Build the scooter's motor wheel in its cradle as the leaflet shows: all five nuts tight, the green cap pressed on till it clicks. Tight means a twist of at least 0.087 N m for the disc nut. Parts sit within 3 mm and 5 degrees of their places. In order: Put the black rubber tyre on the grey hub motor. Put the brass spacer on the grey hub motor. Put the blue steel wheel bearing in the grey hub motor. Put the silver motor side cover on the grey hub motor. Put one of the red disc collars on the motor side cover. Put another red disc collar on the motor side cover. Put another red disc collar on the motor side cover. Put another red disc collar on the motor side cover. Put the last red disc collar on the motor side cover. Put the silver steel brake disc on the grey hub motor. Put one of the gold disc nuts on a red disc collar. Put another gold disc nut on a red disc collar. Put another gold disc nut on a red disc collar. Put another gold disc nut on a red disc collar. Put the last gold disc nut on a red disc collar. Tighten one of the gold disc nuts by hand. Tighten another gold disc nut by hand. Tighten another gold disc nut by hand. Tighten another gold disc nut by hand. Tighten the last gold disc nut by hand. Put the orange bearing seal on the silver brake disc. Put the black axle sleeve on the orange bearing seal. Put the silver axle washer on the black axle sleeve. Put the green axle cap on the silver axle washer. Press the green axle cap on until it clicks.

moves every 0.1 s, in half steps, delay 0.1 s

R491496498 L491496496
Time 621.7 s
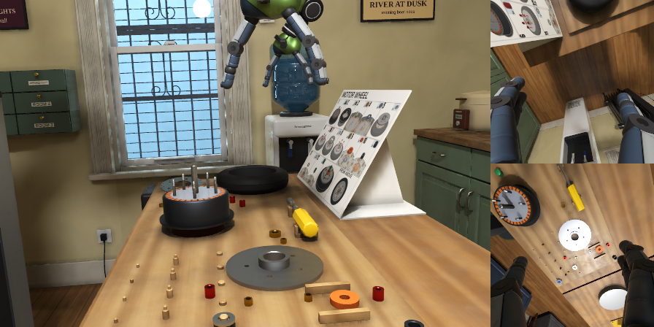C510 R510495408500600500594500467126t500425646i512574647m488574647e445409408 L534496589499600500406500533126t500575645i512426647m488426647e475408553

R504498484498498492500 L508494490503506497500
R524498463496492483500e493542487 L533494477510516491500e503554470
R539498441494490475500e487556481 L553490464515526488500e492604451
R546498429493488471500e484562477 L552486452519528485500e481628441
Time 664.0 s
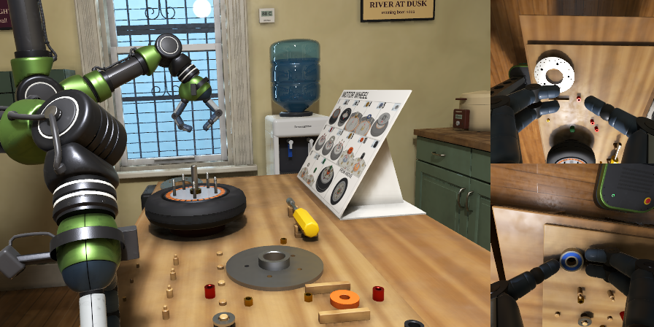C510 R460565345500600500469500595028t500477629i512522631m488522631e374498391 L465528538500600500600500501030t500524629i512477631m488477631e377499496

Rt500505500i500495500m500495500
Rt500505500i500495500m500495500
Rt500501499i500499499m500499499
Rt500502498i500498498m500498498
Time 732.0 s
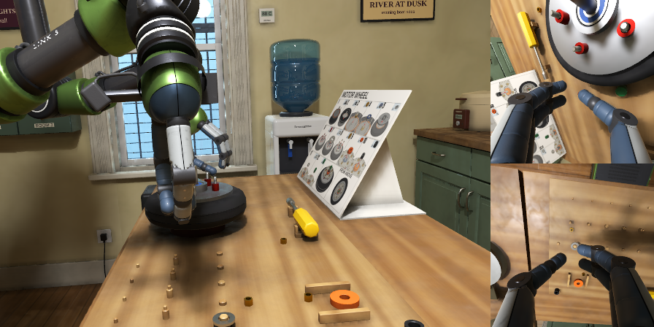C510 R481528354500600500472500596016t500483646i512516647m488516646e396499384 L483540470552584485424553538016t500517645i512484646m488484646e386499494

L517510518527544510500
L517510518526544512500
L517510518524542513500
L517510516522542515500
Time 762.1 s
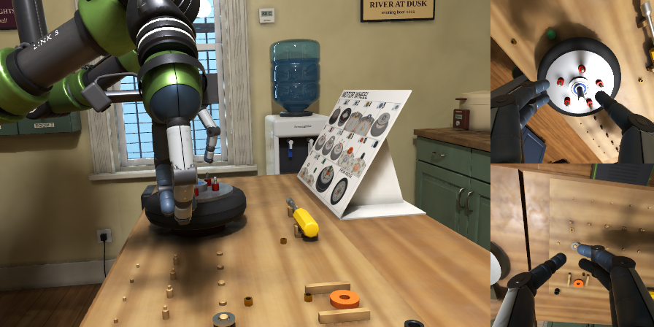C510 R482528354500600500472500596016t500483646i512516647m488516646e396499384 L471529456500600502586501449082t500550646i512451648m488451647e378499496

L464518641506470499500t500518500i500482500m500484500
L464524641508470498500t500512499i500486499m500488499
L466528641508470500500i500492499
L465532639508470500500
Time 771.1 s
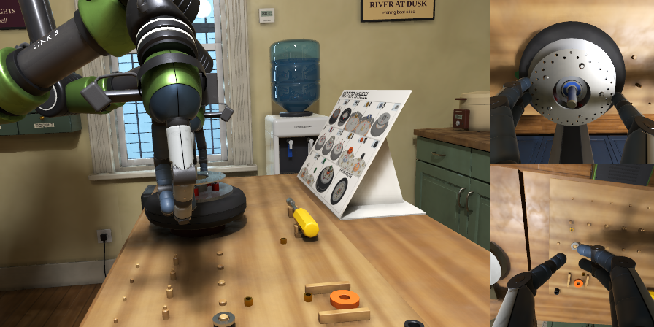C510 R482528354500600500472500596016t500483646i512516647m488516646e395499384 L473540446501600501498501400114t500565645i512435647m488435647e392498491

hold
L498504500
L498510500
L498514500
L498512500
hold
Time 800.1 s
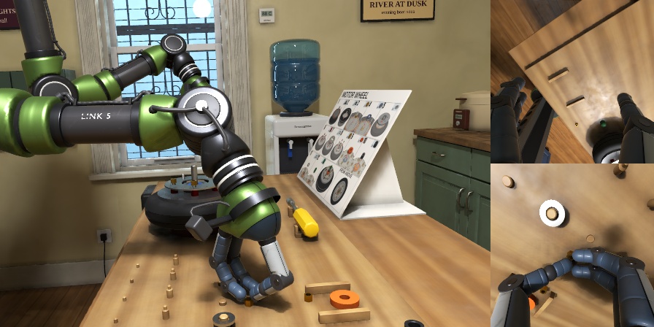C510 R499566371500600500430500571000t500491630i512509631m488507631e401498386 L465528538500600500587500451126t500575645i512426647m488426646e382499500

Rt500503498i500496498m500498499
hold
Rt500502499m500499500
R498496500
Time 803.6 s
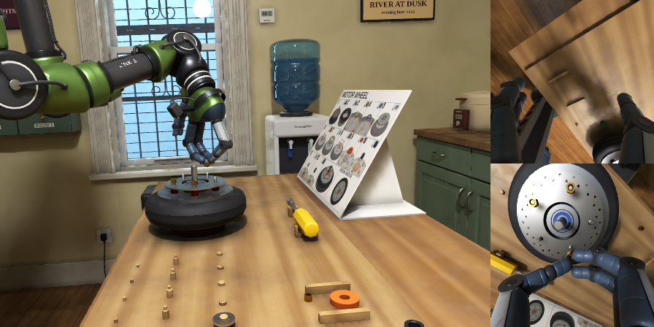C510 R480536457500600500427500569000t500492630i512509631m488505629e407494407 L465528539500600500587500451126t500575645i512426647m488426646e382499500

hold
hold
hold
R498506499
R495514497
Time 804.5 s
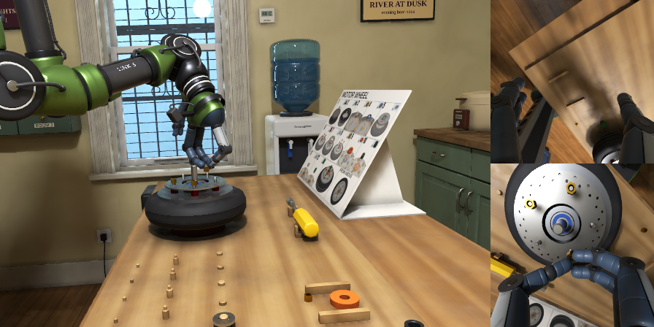C510 R479539456500600500427500569000t500492630i512509631m488505629e407495407 L465528539500600500587500451126t500575645i512426647m488426646e382499500

R500506498
hold
hold
hold
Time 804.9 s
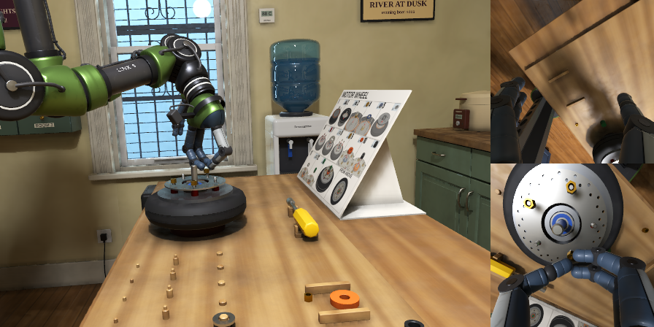C510 R479539456500600500427500569000t500492629i512510631m488505629e407495407 L465528539500600500587500451126t500575645i512426647m488426646e382499500

R498496499t500502499
R498488499
R498478499i500495497
R498476499
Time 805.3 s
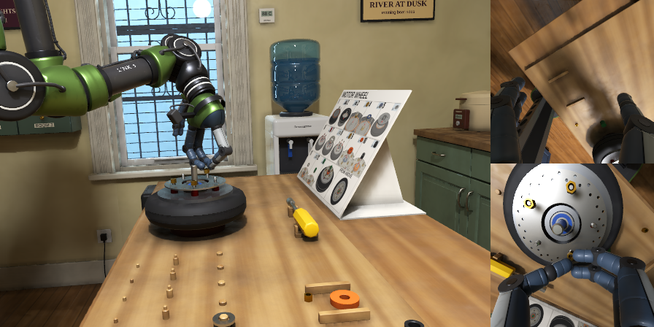C510 R479538456500600500427500569000t500492630i512509631m488505629e407495407 L465528539500600500587500451126t500575645i512426647m488426646e383499500

R498482499
Ri500496498
hold
hold
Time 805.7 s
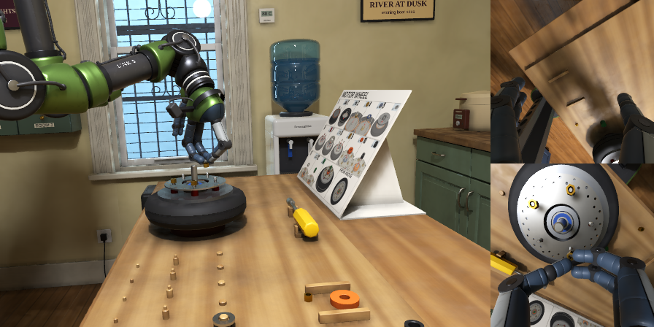C510 R479536456500600500427500569000t500492630i512509631m488505629e407495407 L465528539500600500587500451126t500575645i512426647m488426646e382499500

hold
R499506496
R499512496502498500500
R499514496
R500514498
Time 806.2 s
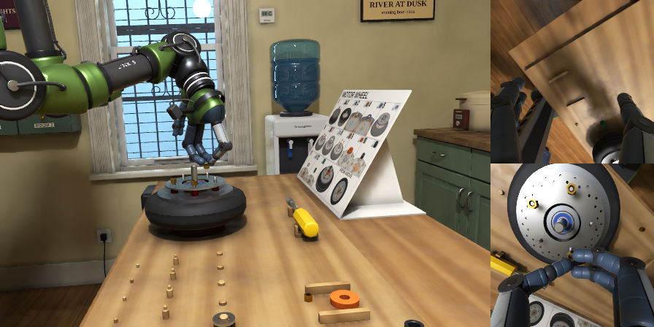C510 R479538456500600500427500568000t500492630i512509631m488505629e407495407 L465528539500600500587500451126t500575645i512426647m488426646e382499500

R500512498
R498510499
R498506499
hold
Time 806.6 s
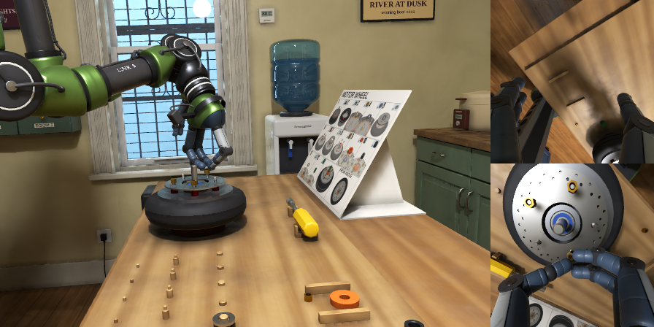C510 R479540456500600501427499568000t500492630i512509631m488505629e407495406 L465528539500600500587500451126t500575645i512426647m488426646e382499500

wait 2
R500500498
R500504498
R500506498
R497506497
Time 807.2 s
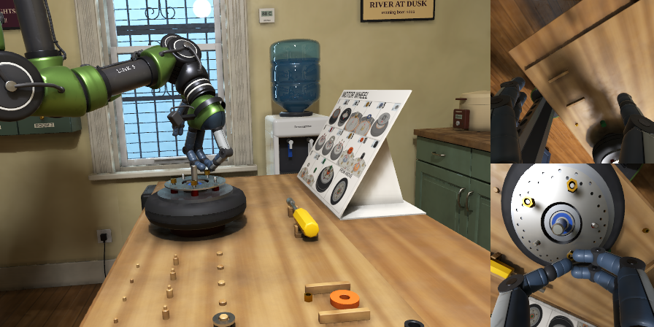C510 R480540456500600501427499568000t500492630i512509631m488505629e407495406 L465528539500600500587500451126t500575645i512426647m488426646e382499500

R497504497
hold
hold
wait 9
Rt500501500i500498499 L487510466500512500500t500491500i500508500m500509500
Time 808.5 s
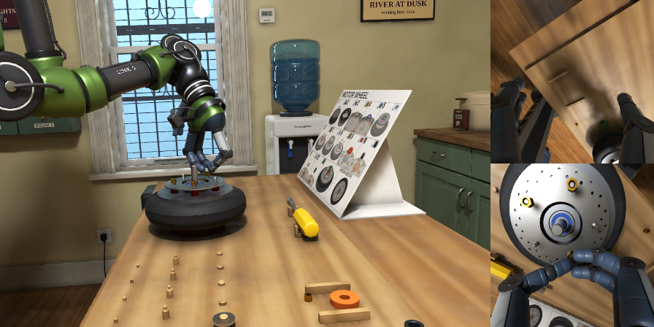C510 R479541456500600501427500568000t500492629i512510631m488505629e406495406 L465528539500600500587500451126t500575645i512426647m488426646e382499500

Rt500500501i500499500 L476524436500526500500t500487500i500512500m500513500
Rt500498500i500502500m500502500 L461536405500538500500t500488500i500511500m500512500
R499496496t500497500i500503500m500503500 L456542390500544500500t500488500i500511500m500511500
R498480492500502500500t500495500i500505500m500505500 L454546382500546500500t500488500i500511500m500512500
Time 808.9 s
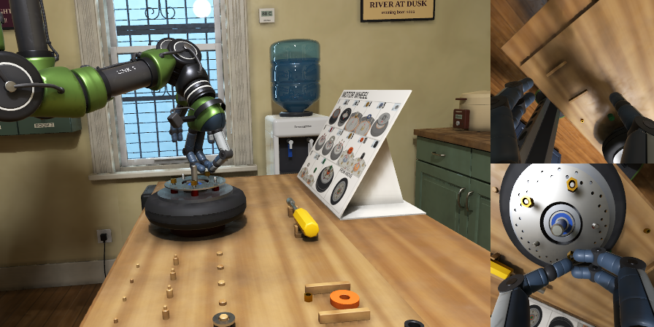C510 R479541456500600501427500568001t500490630i512511631m488507629e406495406 L461533527500600501577500437103t500560646i512440647m488441647e375499495

R499460482500504500500t500492500i500507500m500508501 L454550382498546500500t500488500i500511500m500512500
R500450451500510498500t500494500i500504500m500508501 L454552382498548500500t500488499i500511500m500512499
R501450413500514500500i500502499 L454554382498548500500t500488494i500511497m500512494
R501460382500518500500 L454556384498548500500t500488488i500511492m500512488
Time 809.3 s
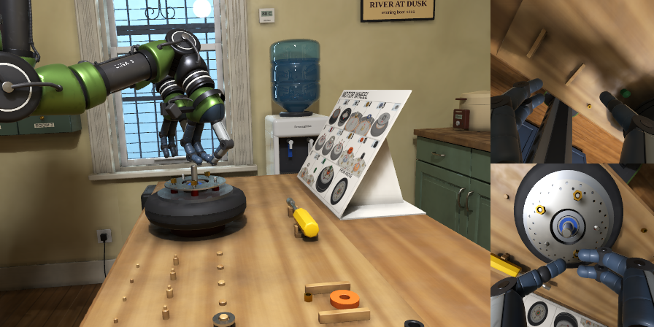C510 R480534450500600501430500571015t500483630i512516631m488515630e406496404 L453541508500600501558501419072t500544644i512454646m488457645e363498491

R499468366500520500500 L455558388498546500500t500487486i500512486m500512486
R500476360498520500500 L461556403498540500500t500489490i500511487m500511490
R502482359498522500500 L468552422500534500500t500489495i500511492m500510495
R502486359498520500500 L476544446500526498500t500490498i500510496m500510498
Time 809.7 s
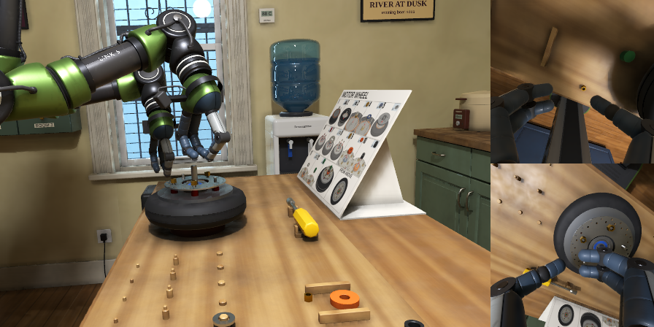C510 R480530428500600501438499579016t500483630i512516631m488516630e400498395 L447551491499600501537501407041t500529630i512470632m488472631e356497492

R502490359498520500500 L485534467498518499500t500494499i500506499m500506499
R501492357498520500500 L491522482498512500500t500495500i500505500m500505500
R501492357498522499500 Lt500496500i500505500m500504500
R501494357500522498500 L497502497500502500500t500499500i500502500m500500501
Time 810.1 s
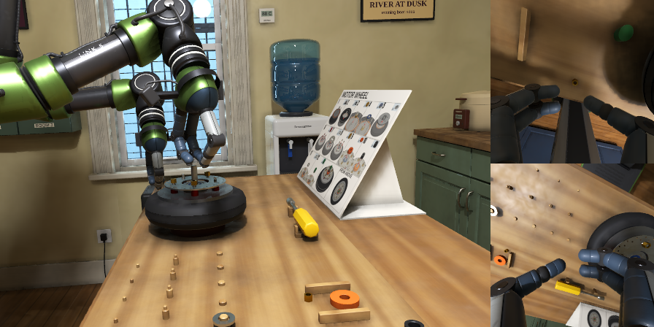C510 R481528405500600501448499585016t500483630i512516631m488516630e395499389 L445555487500600500529500404026t500522630i512478631m488479631e355497493

R499496358500522498500 Lt500496498i500503499m500503499
R500496360498520500500 Lt500499500i500502500m500501500
R500496360498520500500 Lt500496499i500503499m500503499
R502498359498520500500 L498500500t500501501i500501500m500500501
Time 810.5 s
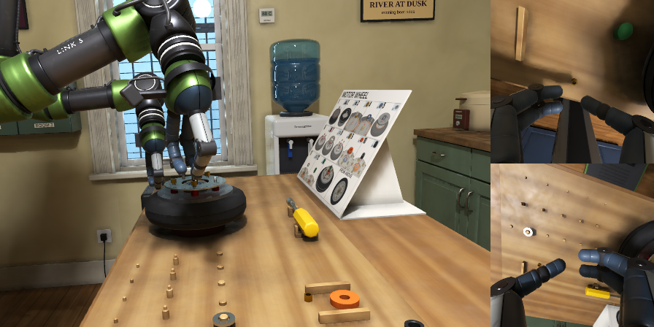C510 R481528382500600501458499591016t500483630i512516631m488516630e392499387 L445555487500600500529500404021t500519629i512480630m488481630e354496493

R502498359498520499500
R502500363498520499500
R501500374498518499500
R500500411498514500500 Lm500500499
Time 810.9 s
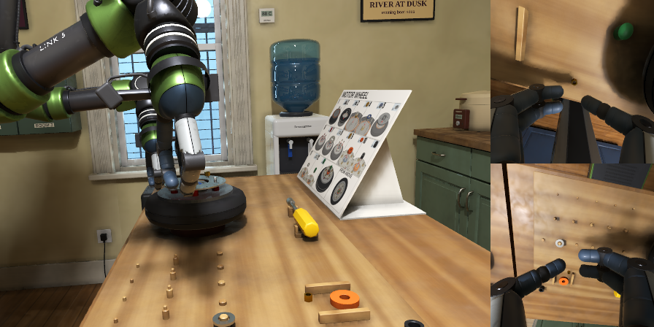C510 R481528360500600501469499595016t500483630i512516631m488516630e394499385 L445555487500600500529500404022t500520630i512481630m488481631e354496493

hold
R500498484
hold
hold
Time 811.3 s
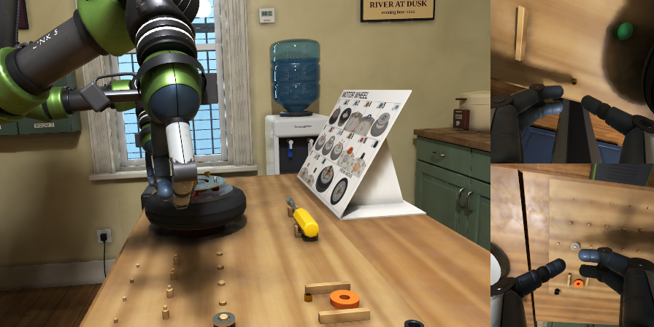C510 R481528353500600501472499596016t500483630i512516631m488516630e396499384 L445555487500600500529500404022t500520630i512481630m488481630e354496493

hold
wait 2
R499500502
hold
hold
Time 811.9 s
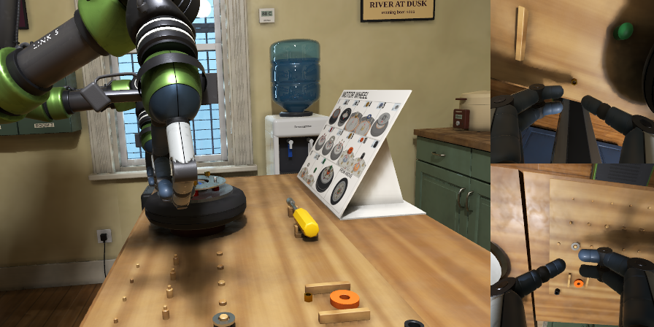C510 R482528354500600500472500596016t500483630i512516631m488516630e396499384 L445555487500600500529500404022t500520630i512481630m488481630e354496493

hold
hold
R498498500 L500518498500486500500
L499536494500476500500
L497548495500472498500
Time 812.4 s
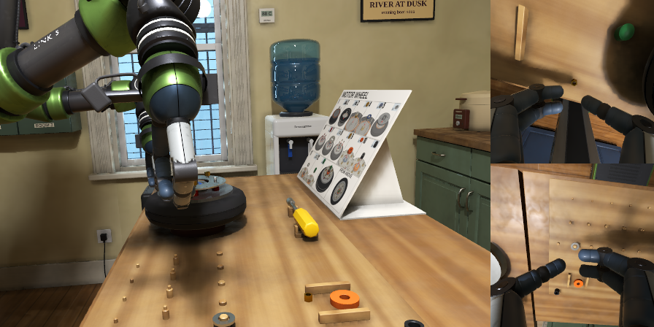C510 R482528354500600500472500596016t500483630i512516631m488516630e396499384 L445558486499600500534500406022t500520630i512481630m488481630e354496493

L497548497500476498500
L498540499
L498530499
L498518499
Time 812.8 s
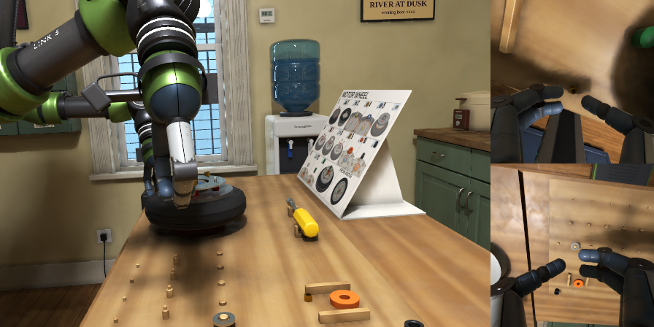C510 R482528354500600500472500596016t500483630i512516631m488516630e396499384 L445565486500600500544500410022t500520630i512481630m488481630e352496494

hold
hold
hold
Lt500496500i500504500m500504500
Lt500495500
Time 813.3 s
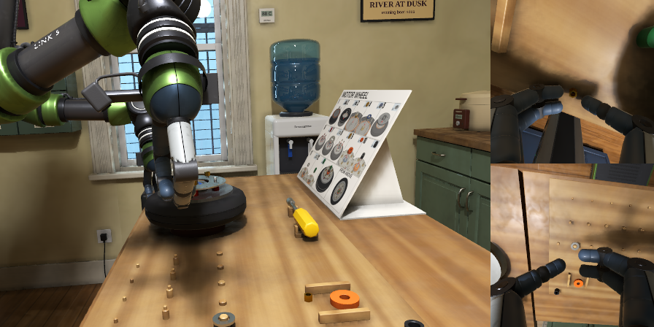C510 R482528354500600500472500596016t500483630i512516631m488516630e396499384 L445566486500600500544500410022t500520630i512481630m488481630e352496494

Lt500495500i500504500m500505500
Lt500495500i500504500m500505500
Lt500495500i500504500m500505500
Lt500495500i500504500m500505500
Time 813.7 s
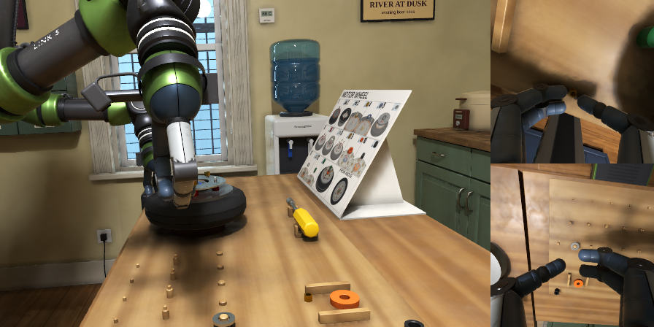C510 R482528354500600500472500596016t500483630i512516631m488516630e396499384 L445566486500600500544500410010t500514630i512486630m488487630e352496494

Lt500495500i500504500m500505500
Lt500495500i500504500m500505500
Lt500495500i500505500m500505500
Lt500499499i500501500m500499500
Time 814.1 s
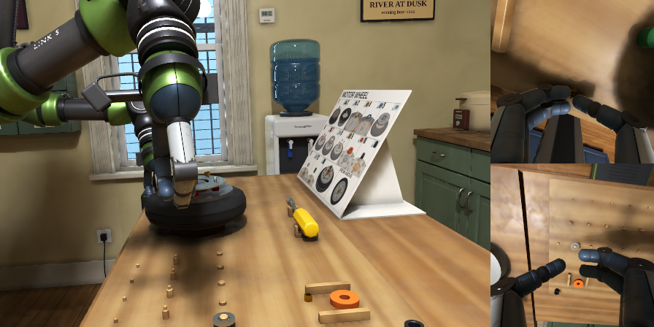C510 R482528354500600500472500596016t500483630i512516631m488516630e396499384 L445566486500600500544500410000t500508630i512490631m488493630e352496494

Lt500498498i500502499m500500499
Li500502498
Lt500497499i500503499m500501500
Lm500501500
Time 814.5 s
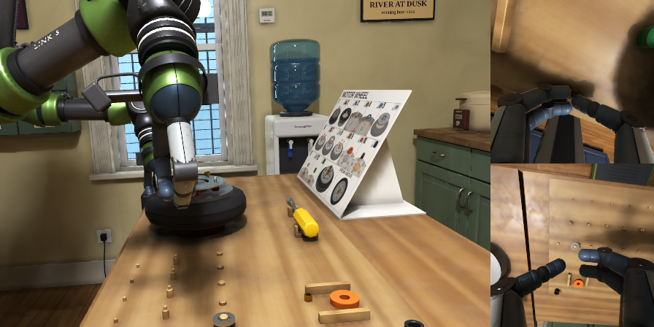C510 R482528354500600500472500596016t500483630i512516631m488516630e396499384 L445566486500600500544500410000t500507630i512489631m488494630e352496494

Li500503499
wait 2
L498488500
L500474500
L507450488500504500500
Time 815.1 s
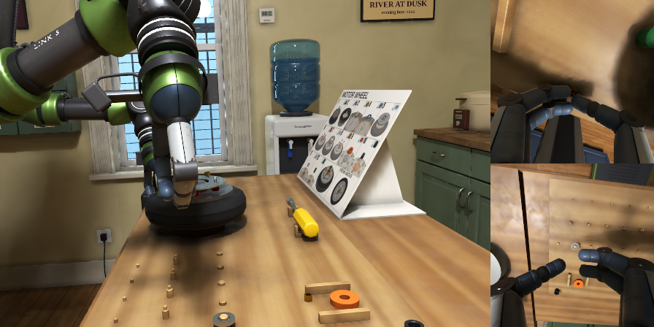C510 R482528354500600500472500596016t500483630i512516631m488516630e396499384 L445564486500600500544500410000t500507630i512489631m488494630e352496494

L514434474500506500500
L528418449500510500500
L541412432500514500500
L551410417500516500500
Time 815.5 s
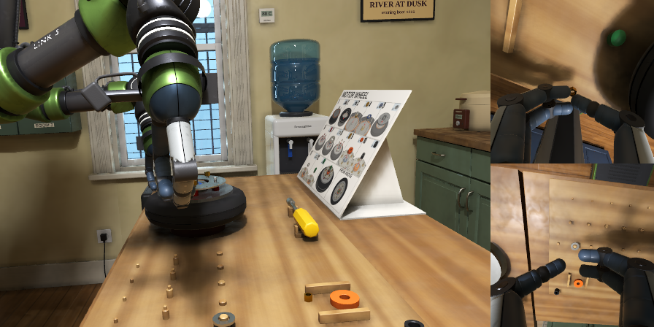C510 R481528354500600500472500596016t500483630i512516631m488516630e396499384 L449553479500600500540500408000t500507630i512489631m488494630e356497496

L556412410498516500500
L556418405498516500500
L556426403498514500500
L548442414498514500500
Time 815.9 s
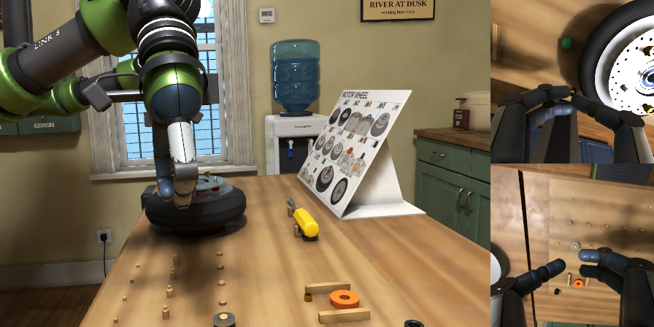C510 R482528354500600500472500596016t500483630i512516631m488516630e396499384 L459539464500600500531500405000t500507630i512489631m488494630e370499498

L541462428498510500500
L527486452500508500500
L515504471
L505510486
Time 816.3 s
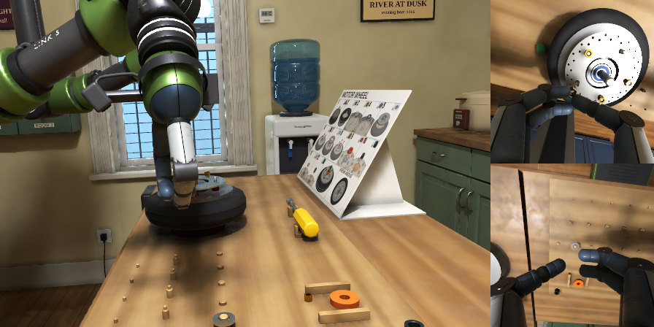C510 R482528354500600500472500596016t500483630i512516631m488516630e396499384 L464535454500600501526501403000t500507630i512489631m488494630e379499495

hold
L500502498498500499500
hold
hold
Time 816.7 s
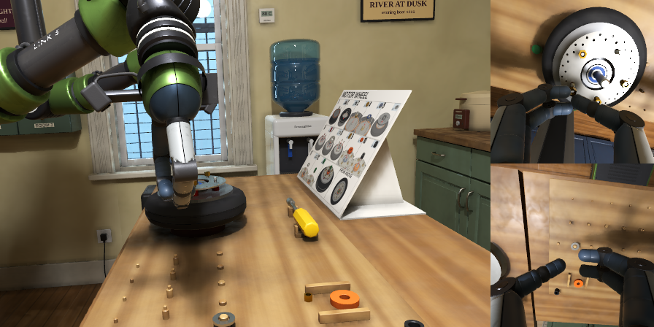C510 R481528354500600500472500596016t500483630i512516631m488516630e396499384 L465536453500600500526500403000t500507630i512489631m488494630e379499495

hold
L497506503
L497512503500502500500
L497516503
L499514502
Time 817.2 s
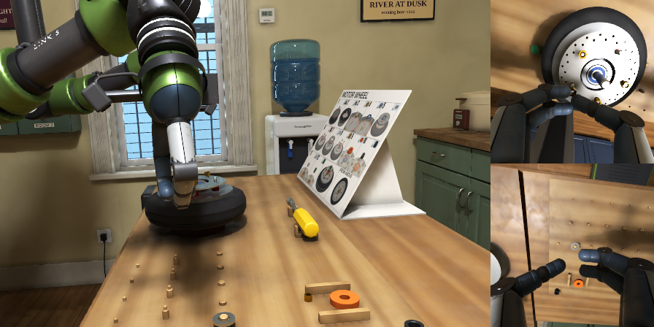C510 R482528354500600500472500596016t500483630i512516631m488516630e396499384 L465537454500600500525500403000t500507630i512489631m488494630e379499495

L498512500
L498510500
L498508500t500499499i500504497
hold
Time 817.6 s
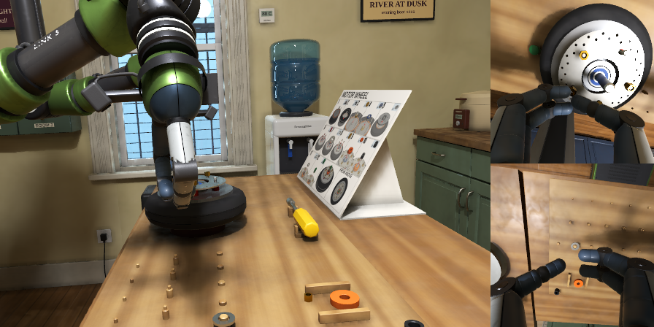C510 R482528354500600500472500596016t500483630i512516631m488516630e396499384 L465539454500600500525500403000t500507630i512489631m488494630e379499496

hold
hold
hold
L499502502
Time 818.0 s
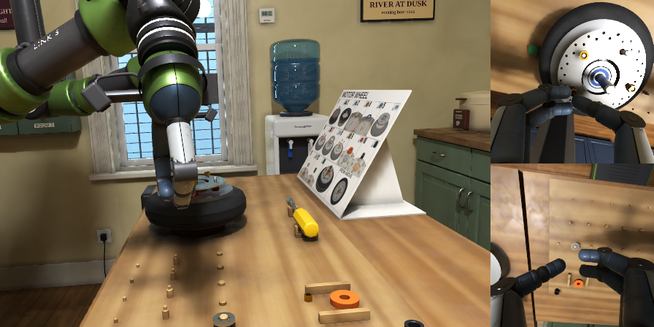C510 R482528354500600500472500596016t500483630i512516631m488516630e396499384 L465540454500600500525500403000t500508630i512490630m488494630e379499496

L499504502
L499506502
L498506500
Lt500497499i500502500
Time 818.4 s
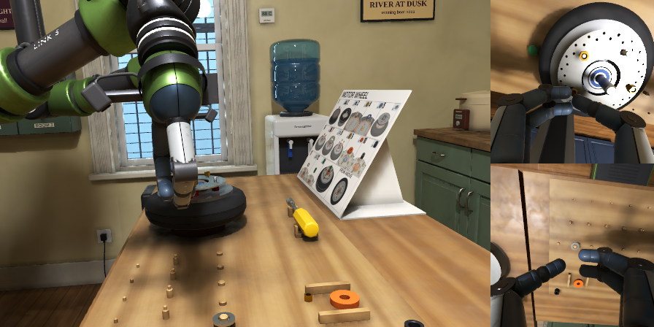C510 R482528354500600500472500596016t500483630i512516631m488516630e396499384 L465541454500600500525500403000t500508630i512490630m488494630e379499496

hold
L499502502
L499502502
Li500503498m500501500
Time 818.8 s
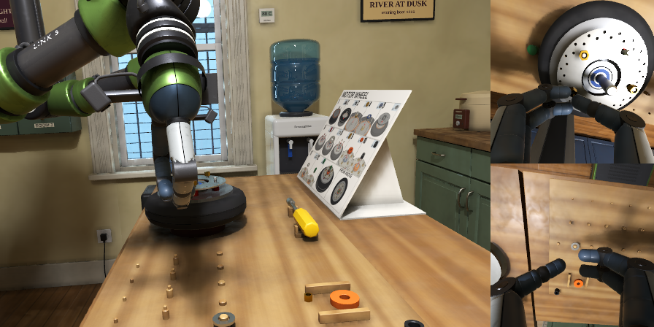C510 R481528354500600500472500596016t500483630i512516631m488516630e396499384 L465541454500600500525500403000t500508630i512490631m488494630e379499496

Lt500497498i500504498
R501500504500508498500t500497500i500503500m500503500 Lt500499499i500502499
R508504508500524500500 Lt500500501i500500501m500499500
R515508511500538500500 Lt500502500i500498500m500498500
R522512513500546500500 Lt500503500i500497500m500496500
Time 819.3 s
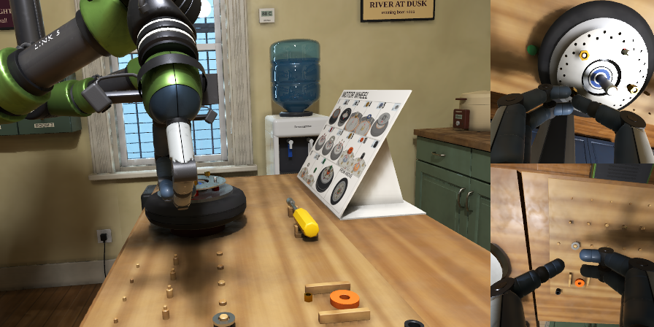C510 R482529354500600500479500598021t500481630i512519631m488518631e398499384 L465541454500600500525500403000t500508630i512490631m488494630e379499496

R524512513500550500500 L500492506500498500500t500505500i500495500m500495500
R522512513500550500500 L500472515500494500500t500509500i500493500m500492500
R522512513500550500500 L498458542500484500500t500509500i500496500m500493501
R519512512500550500500 L497454579500474500500t500505500i500499500
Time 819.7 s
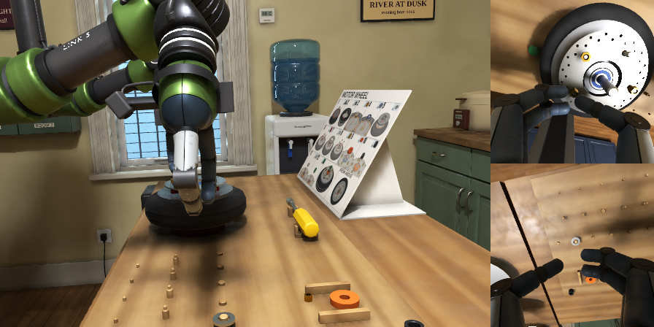C510 R486531356500600500506500600022t500480630i512519631m488519631e405497384 L465539455500600500527500404012t500515630i512484631m488488630e378499496

R519512512499550496500 L496460614500464500500t500501500
R518510512499548490500 L497468635500460500500
R516510513500544484500 L498476645502456500500t500499500
R513510511502540475500 L498482647502456501500
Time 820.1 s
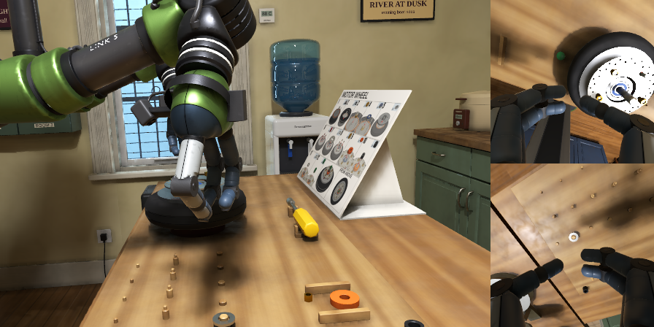C510 R490533358503600500533499594022t500480630i512519631m488519631e410496384 L465533473500600499545499411016t500518629i512484631m488485631e373499496

R513510509503540470500 L499484649502456501500
R513512509505540470500 L497484649502456501500
R515510509505540470500 L497486649502456500500
R513512509507540471500 L499488649502454500500
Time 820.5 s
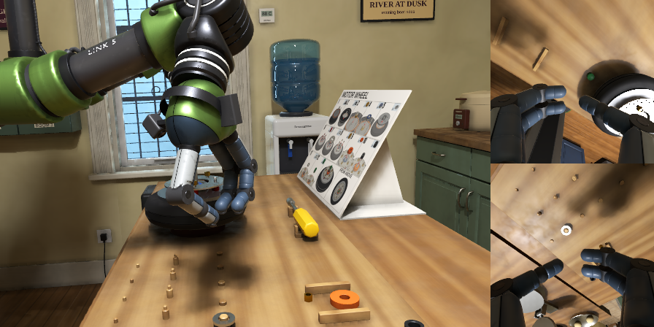C510 R493535360519598499553491584022t500480630i512519631m488519631e407497384 L465530497500600499565500424016t500517629i512484631m488485631e372499495

R513512511510540473500 L499490649502454500500
R515512511510542473500 L499490649502454501500
R517512510512542474500 L498490647502456501500
R517514510513542478500 L499490643502458500500
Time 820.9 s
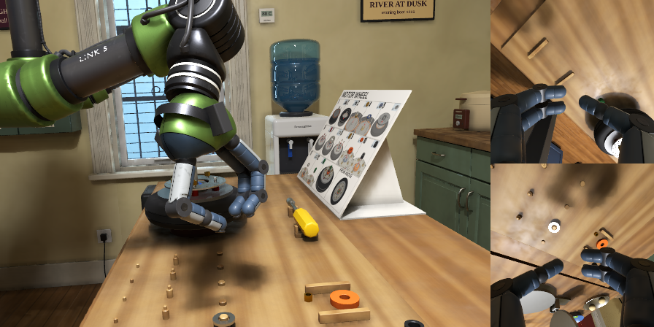C510 R496537361533594497569478569022t500480630i512519631m488519631e405498384 L465529521500600499582500443016t500517629i512484631m488485631e377499496

R517514510515544480500 L498492616502466500500
R517514510518544481500 L498496573
R517514510518544483500 L498498533
R517514510521544484500
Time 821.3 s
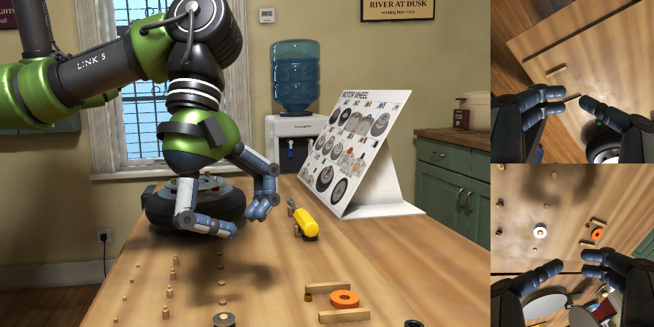C510 R499539363543590495580464548022t500480630i512519631m488519631e405498384 L465528538500600499591500459016t500517629i512484631m488485631e382499499

R517514510522544488500
R519516510522544490500
R519516512523544492500
R521514511523544494500
